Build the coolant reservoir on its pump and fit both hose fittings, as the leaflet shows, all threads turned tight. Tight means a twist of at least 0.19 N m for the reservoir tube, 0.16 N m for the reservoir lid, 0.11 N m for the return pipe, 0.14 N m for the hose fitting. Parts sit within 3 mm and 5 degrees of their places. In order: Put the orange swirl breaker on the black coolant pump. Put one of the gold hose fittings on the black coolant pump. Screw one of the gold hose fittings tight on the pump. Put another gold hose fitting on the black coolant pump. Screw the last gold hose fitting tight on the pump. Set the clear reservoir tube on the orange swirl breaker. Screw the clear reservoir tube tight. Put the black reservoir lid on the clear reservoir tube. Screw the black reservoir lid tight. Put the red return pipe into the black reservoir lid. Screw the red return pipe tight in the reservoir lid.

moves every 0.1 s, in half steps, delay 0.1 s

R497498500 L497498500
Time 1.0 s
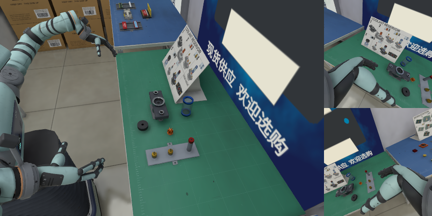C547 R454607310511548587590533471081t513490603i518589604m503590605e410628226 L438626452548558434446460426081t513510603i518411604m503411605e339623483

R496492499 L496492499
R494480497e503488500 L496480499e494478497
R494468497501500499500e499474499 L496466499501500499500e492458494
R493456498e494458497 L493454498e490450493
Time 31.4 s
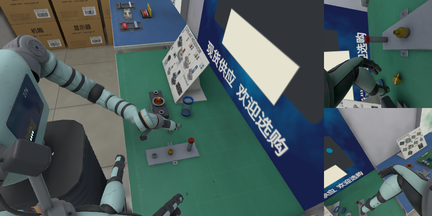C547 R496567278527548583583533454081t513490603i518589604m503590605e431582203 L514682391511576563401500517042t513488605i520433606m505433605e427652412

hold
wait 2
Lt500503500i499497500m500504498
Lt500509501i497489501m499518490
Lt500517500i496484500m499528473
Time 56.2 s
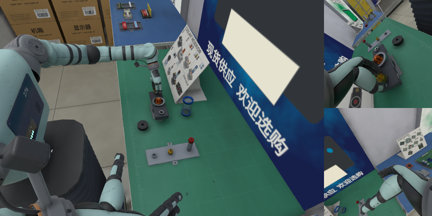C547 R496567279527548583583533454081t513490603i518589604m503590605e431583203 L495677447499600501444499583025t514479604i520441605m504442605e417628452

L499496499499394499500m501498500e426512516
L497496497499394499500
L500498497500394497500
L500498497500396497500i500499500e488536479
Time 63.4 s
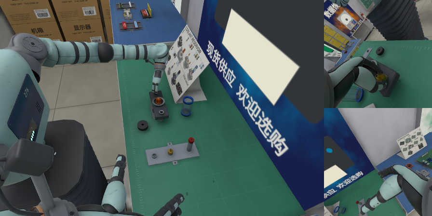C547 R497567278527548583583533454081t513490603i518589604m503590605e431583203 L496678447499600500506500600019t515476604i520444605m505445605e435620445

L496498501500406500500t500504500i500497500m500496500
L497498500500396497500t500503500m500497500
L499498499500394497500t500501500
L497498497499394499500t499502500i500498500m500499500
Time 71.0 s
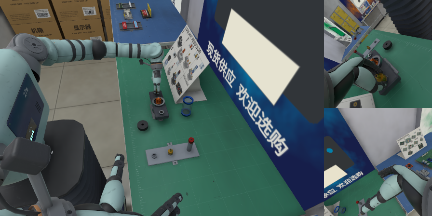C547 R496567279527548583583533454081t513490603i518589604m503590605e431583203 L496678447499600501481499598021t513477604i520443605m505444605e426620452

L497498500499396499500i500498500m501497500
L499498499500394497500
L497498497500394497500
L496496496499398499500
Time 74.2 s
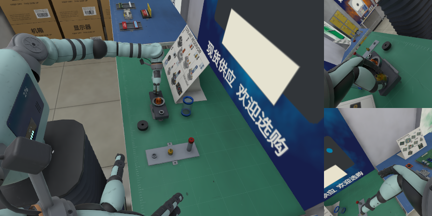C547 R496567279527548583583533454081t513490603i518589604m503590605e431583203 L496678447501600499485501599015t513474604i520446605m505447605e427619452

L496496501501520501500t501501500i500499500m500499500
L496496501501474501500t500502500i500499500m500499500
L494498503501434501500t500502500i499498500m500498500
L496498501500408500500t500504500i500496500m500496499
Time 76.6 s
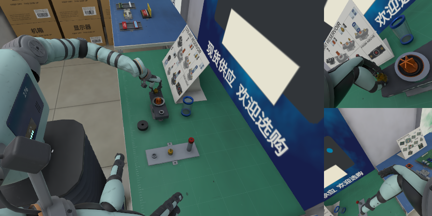C547 R496567279527548583583533454081t513490603i518589604m503590605e431583203 L495678447500600500412500452014t511474604i521447606m504448605e405623459

L499496499500534500500t506470485i496519492m501515492
L499496499499536499500t506469485i495519492
L499498496497542500500
L499498493499548501500
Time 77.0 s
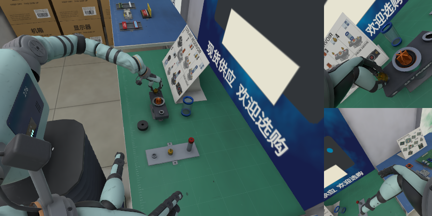C547 R496567279527548583583533454081t513490603i518589604m503590605e431583203 L495678448501600500402501478014t514474604i522447606m506449605e402619462

L499496493499550501500t503470486m499514493
L497496491499548501500
L497496494500548500500t500469485i497521491m499511494
L497496494500550500500
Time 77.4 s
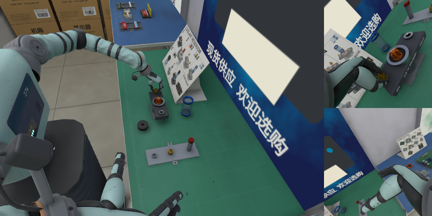C547 R496567279527548583583533454081t513490603i518589604m503590605e431583203 L496678448500600500401500515013t516474604i519446606m505451604e403614463

L496496496500550500500
L496496496499548501500
L497496494499548501500t498470485i500523490
L496496493500550500500
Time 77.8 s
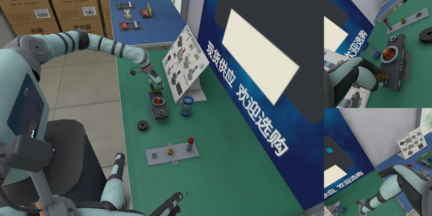C547 R496567279527548583583533454081t513490603i518589604m503590605e431583203 L496678448500600500413500549012t518473604i516445606m503452604e406614463

L496496493500550500500t495471485m501510495
L496494493501550501500
L493494493501550501500t492471486i501525490
L497494497500496500500
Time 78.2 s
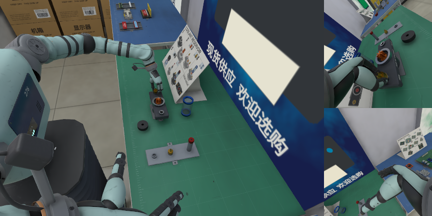C547 R496567279527548583583533454081t513490603i518589604m503590605e431583203 L496678448501600500437500578011t521472603i515444606m504453604e411618460

Lt489472486i500525490m501507496
Lt489470485i495521492
L494496497
hold
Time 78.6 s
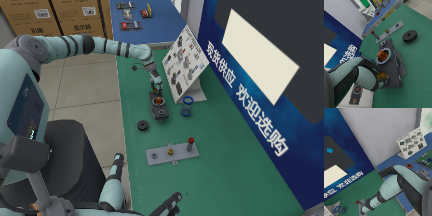C547 R496567279527548583583533454081t513490603i518589604m503590605e431583203 L496678448501600500432501573011t519473604i523445606m504453604e411618460

Lt490470485
Lt494474488i493518493m500507496
L496496496500498500500t495489496i496507498m500503498
L496494496500494500500t500501500i500499500m500499500
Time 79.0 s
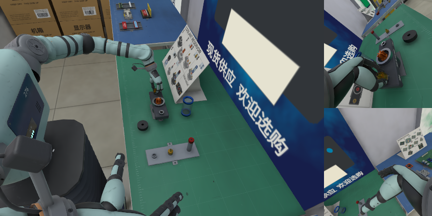C547 R496567279527548583583533454081t513490603i518589604m503590605e431583203 L496678448501600500431501573011t518473604i523446606m504452604e411618460

L497494497500490503500t500501500
L497494497500490503500t500501500i502499500m500498500
L497494497500490500500t500501500i501498500m500498500
L496494499500488500500t500503500i500495500m500495500
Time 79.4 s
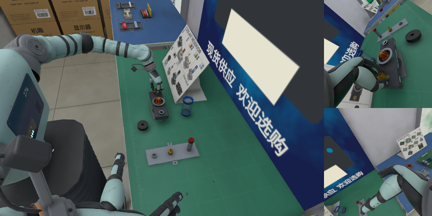C547 R496567279527548583583533454081t513490603i518589604m503590605e431583203 L496678447501600500426501567016t518476604i525444606m504450604e410617460

L496482499500492500500t497510500i498492499m501487501
L497468500500496500500t496503500i497500499m501493501
L499454490504496493500t496505500i497498499m502492500
L500448480509496483500t497504500i497497500m501495500
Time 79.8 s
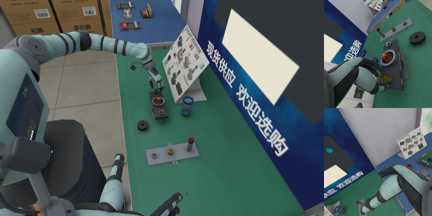C547 R496567279527548583583533454081t513490603i518589604m503590605e431583203 L496673447502600501422501563029t515482604i523440605m504441605e408615462

L502456462509498475500t498504500
L506468441510498470500
L508482431509496466500
L511490425508496465500
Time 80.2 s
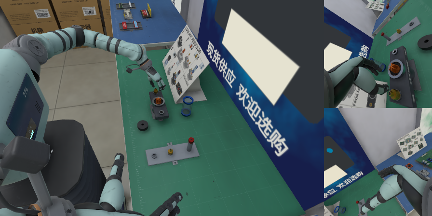C547 R496567279527548583583533454081t513490603i518589604m503590605e431583203 L498665438521597509422511561037t513485604i520436605m505436605e402611465

L512496415502498470500
L515500407497498477500
L520502403493498484500
L523506400490496493500
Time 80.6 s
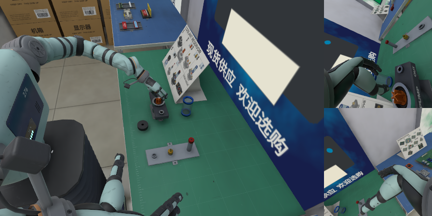C547 R496567279527548583583533454081t513490603i518589604m503590605e431583203 L502665418540591510424527559037t513486604i520436605m505436605e401621461

L521510401489496497500
L520512400489498497500
L520514400489498500500
L520516403487496504500
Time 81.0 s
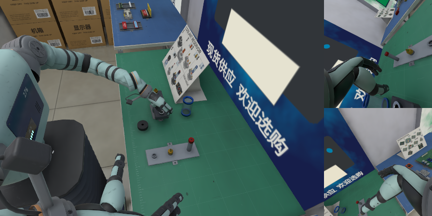C547 R496567279527548583583533454081t513490603i518589604m503590605e431582203 L508668396542591503423533555037t513486604i520436605m505436605e409637449

L521516410490496513500
L521516421494498525500
L518516430497498534500
L516518434498496535500
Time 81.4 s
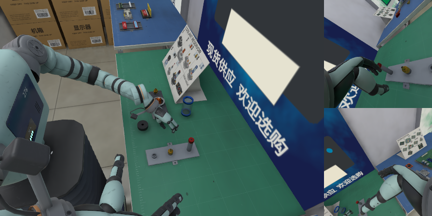C547 R496567278527548583583533454081t513490603i518589604m503590605e431582203 L512672377528596498418525551037t513486604i520436605m505436605e421644435

L516520442501496533500
L513522451504496530500
L508522468504498521500
L502522487503498511500
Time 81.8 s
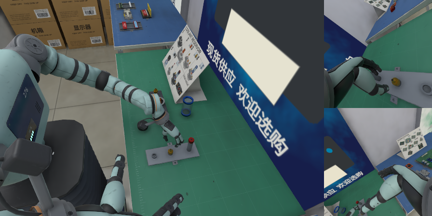C547 R496567278527548583583533454081t513490603i518589604m503590605e431583203 L515678364504600500413504548037t513486604i520436605m505436605e435642423

L499518499
L497508500
L497502503
hold
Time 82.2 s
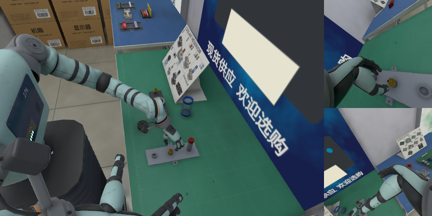C547 R496567278527548583583533454081t513490603i518589604m503590605e431582203 L515682363501600501412500548037t513486604i520436605m505436605e437642420

hold
L497516500
L494534500
L496538501
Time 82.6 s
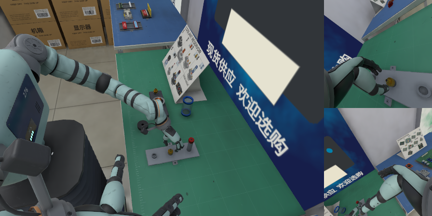C547 R496567278527548583583533454081t513490603i518589604m503590605e431583203 L515683363501600501412500548037t513486604i520436605m505436605e436643419

L499534501
L497524500
L497514500
L499510501
